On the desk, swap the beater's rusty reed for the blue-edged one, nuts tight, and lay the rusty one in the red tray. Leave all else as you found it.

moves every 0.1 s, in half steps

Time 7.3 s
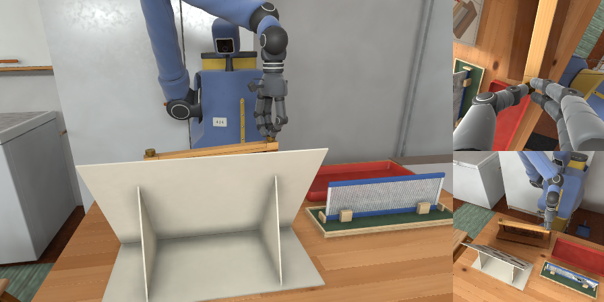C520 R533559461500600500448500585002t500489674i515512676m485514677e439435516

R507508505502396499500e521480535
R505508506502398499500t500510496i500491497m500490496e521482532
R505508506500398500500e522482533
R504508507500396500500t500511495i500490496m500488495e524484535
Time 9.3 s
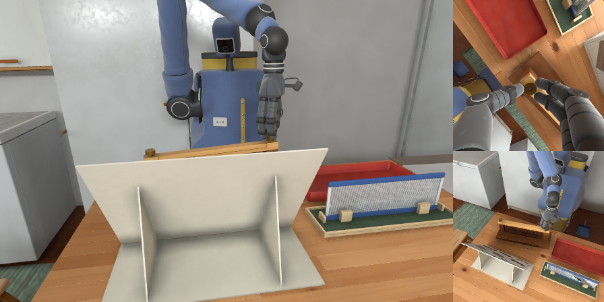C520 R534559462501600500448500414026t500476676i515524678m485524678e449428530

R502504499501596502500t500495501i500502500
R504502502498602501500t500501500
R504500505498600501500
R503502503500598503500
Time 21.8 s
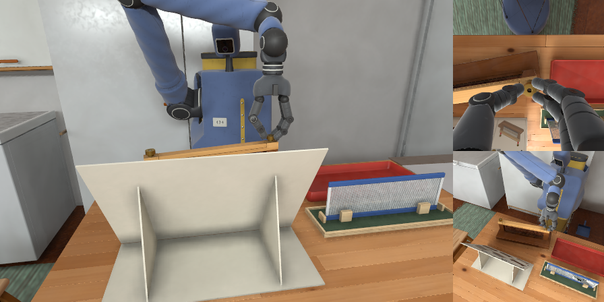C520 R533560462499600500599501516015t500480677i515515677m485519678e429452494

R504500499500412497500
R506500501502410499500i500493498m500491497
R506500501500406500500
R507500502500404500500
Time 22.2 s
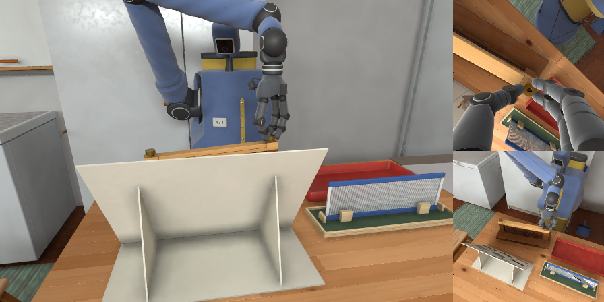C520 R533560461500600500565500576015t500480677i515515678m485519678e430449498

R507500502500406500500e510476528
R507500502500404497500
R508500504500402497500e510476531
R508500504500398500500e516472536
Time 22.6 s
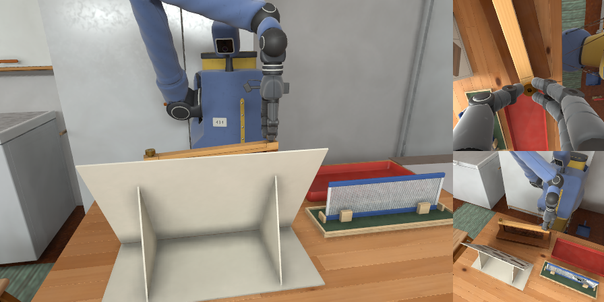C520 R533560461500600500496500600015t500480677i515515678m485518678e433444504

R507500505500400500500e517474533
R507500505502400499500e514476533
R508500506502400499500e515478534
R506500508499400498500e515478534
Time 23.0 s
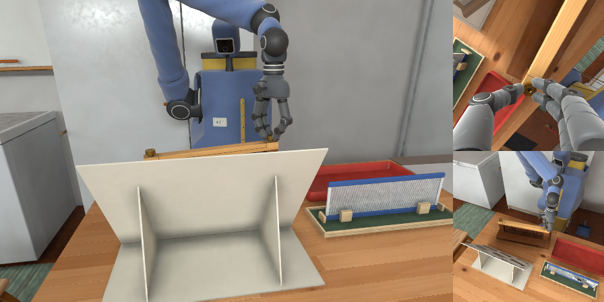C520 R534560461500600500428500569015t500480677i515516678m485518678e437438512

R505500506499400498500e515478534
R505500506502400499500e518480534
R504500507503400500500e521482535
R504500507500400500500e522480536
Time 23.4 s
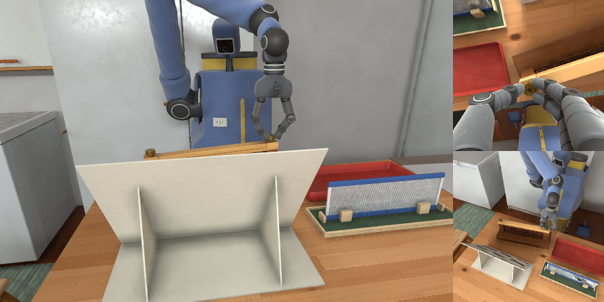C520 R534560461500600500400500499015t500481677i515516678m485519678e442434519

R504500507500400500500e521480537
R501500507502400499500e523482538
R499500506502402499500
R499500506500402500500
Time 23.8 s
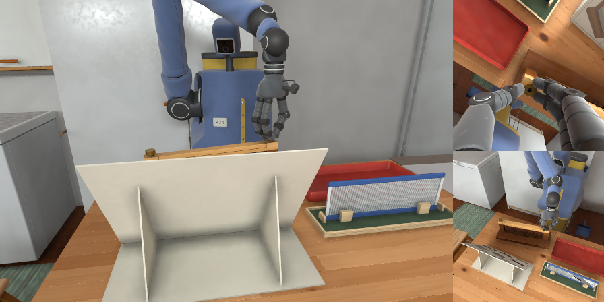C520 R534560462500600500429500430015t500481676i515516678m485519678e448430528

R499500506500400500500
R500500503500428500500
R500500503500470500500
hold
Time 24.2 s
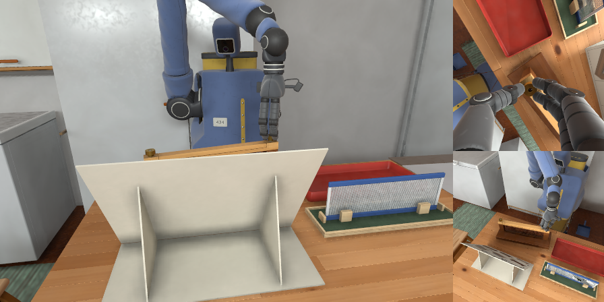C520 R534560462500600500465500406015t500481676i515516678m485519678e452427533

hold
R501500502500504500500t500509497i500494498m500493498
R501500502500508500500t500503499i500498499m500498499e489504486
Rt500499500i500501500m500501500e483506480
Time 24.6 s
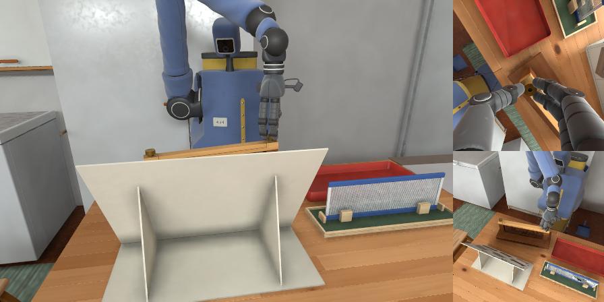C520 R534560462500600500462500408016t500480677i515517678m485520679e451428532

R501500502500510500500t500498500i500502500m500502500e478510474
R501500502500544500500t500497500i500504500m500503500e461524449
R501502502500580500500t500496500i500506500m500504500
R501502502501596502500t500494500i500509500m500505500
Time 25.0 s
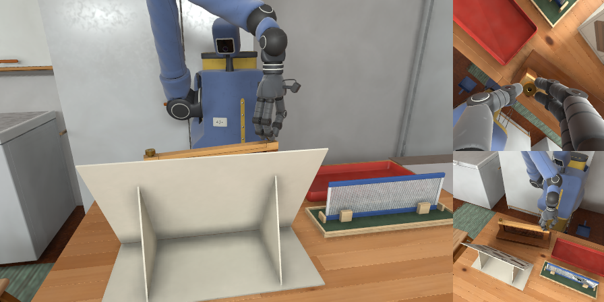C520 R534560462501600500428501431024t500476677i515522678m485524679e443432522

R505502503500598503500i500506500m500503500
R505502503498598501500
R503502500498598501500
R500502500498598501500i500499500e485520469
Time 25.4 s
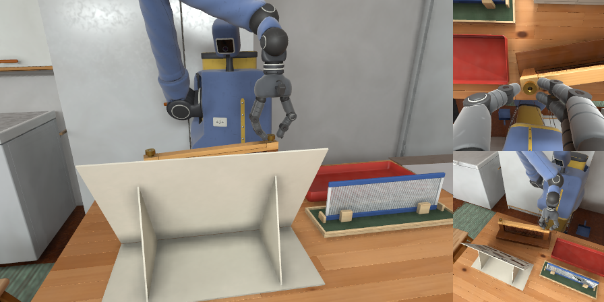C520 R534560462501600500400501500031t500473677i515526678m485526679e438437514

R501502502500596500500
R504502502500596500500e486520470
R503502500501596502500
R501502502500596503500
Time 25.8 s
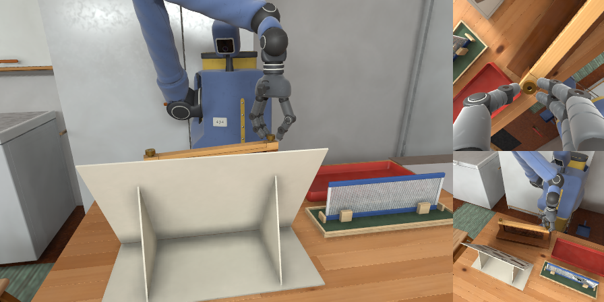C520 R534560461501600500427500568031t500473677i515525678m485526679e434442506

R501502502498598501500e487522472
R501502502500598500500
R501502502500598500500e491522474
R501502502500596503500
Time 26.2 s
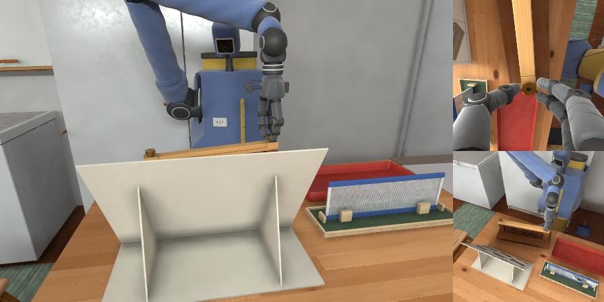C520 R534560461501600500494500600031t500473677i515525678m485526679e431447500

R503500503500596503500
R501502504500596500500e491520476
R500504503500590500500e495506494
R500502503498584501500
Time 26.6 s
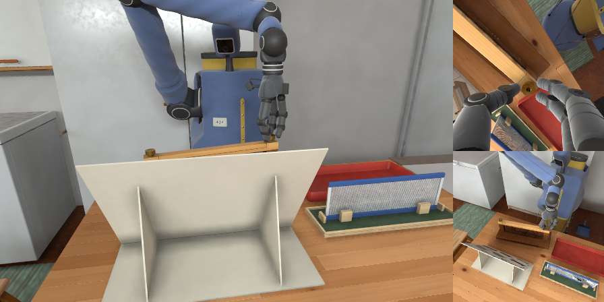C520 R533560461500600500560500580031t500473677i515525678m485526679e429451495

R501500504498586501500e496516483
R503502503500594500500
R501502502500594500500e495520478
R500502503501594502500
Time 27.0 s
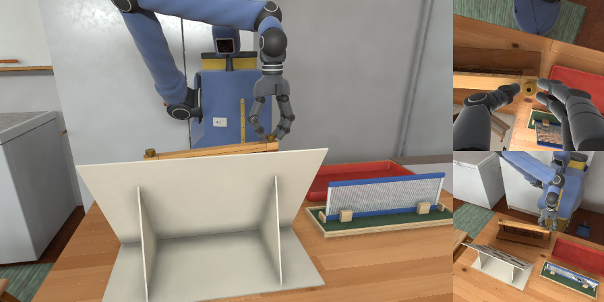C520 R533560461500600500598500521031t500473677i515525678m485526679e428456491

R502500506501592502500e498518481
R502504506498594501500
R504502505498594501500
R503502503500592500500e496520483
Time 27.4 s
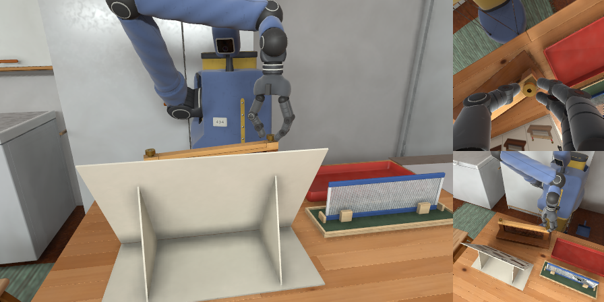C520 R533560462500600500587500451031t500473677i515525678m485526679e427461486

R503502503500586500500
R503500503500552500500
R503502503500518500500
hold
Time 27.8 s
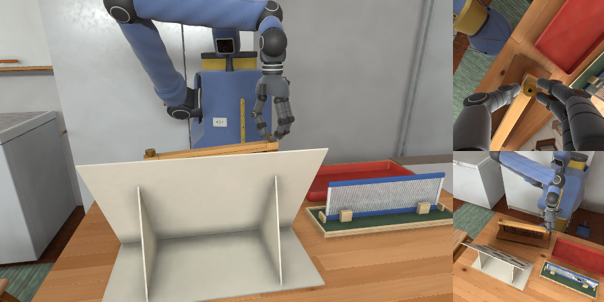C520 R533560462500600500567500425031t500473677i515525678m485526679e426463483

hold
R501500502500504500500t500505500i500495500m500495500e505486512
R501500502500510500500t500506500i500494500m500494500e506482516
Ri500494500m500494500e503490510
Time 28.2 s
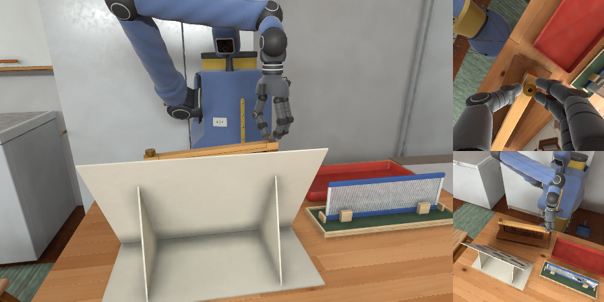C520 R533560462500600500563500423022t500477677i515521678m485522679e426461485

R501502502500502500500t500506500i500494500m500494500
Rt500506500i500494500m500498500
Rt500501500i500494500m500499499
Rt500505498i500496498m500494498
Rt500509496i500493497m500490497
Rt500510496
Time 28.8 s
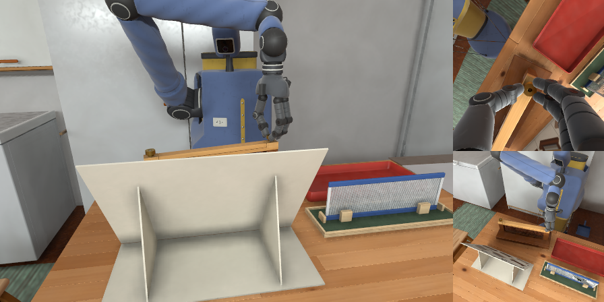C520 R533560462500600500563500422017t500480677i515517679m485520679e426461485

R503502503498494501500t500510496i500493497e504490507
R501500502500464500500e506474523
R501500502500434500500
R501500502500418500500t500511496i500493497m500491497e505478525
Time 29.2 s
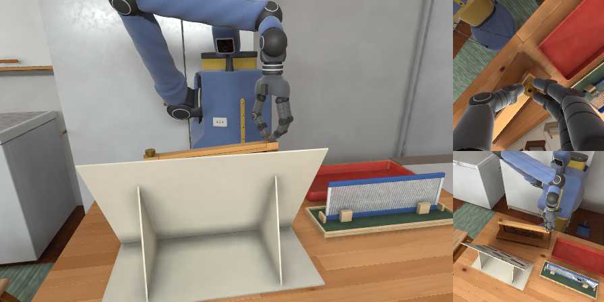C520 R533560462500600500581500442015t500480677i515517678m485519679e427457489

R503500500500408500500t500512495i500492497m500489496
R503500500500406500500t500514495i500491497m500488496e506476523
R503500500500406500500
R503500500500406500500e508476525
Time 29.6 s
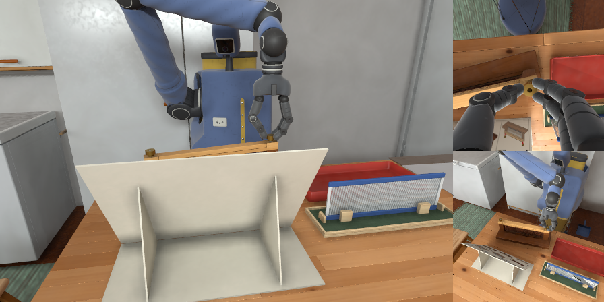C520 R533560462500600500600500500015t500480677i515516678m485519678e429453494

R506500501502410499500e503488516
R506500501502416499500
R506500501500414500500
R507500502500408500500
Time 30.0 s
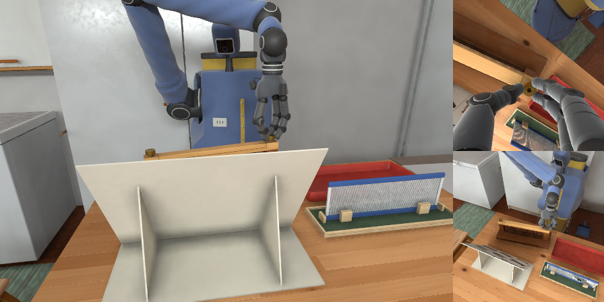C520 R533560461500600500571500570015t500480677i515515678m485518678e430449497

R507500502500406500500e507476528
R507500502500404497500
R505500503500402497500e510474531
R505500503500400500500
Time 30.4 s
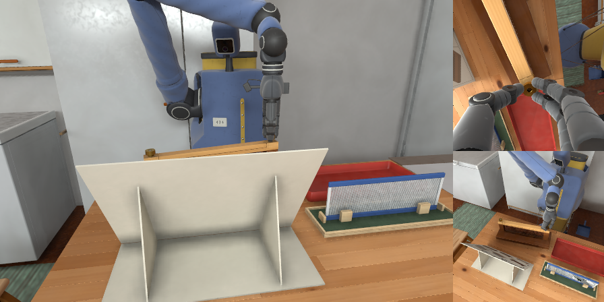C520 R533560461500600500505500600015t500480677i515515678m485518678e432444503

R507500505500400500500
R507500505502400499500e514478533
R507500505502400499500e516476536
R506500508499402498500e516478536
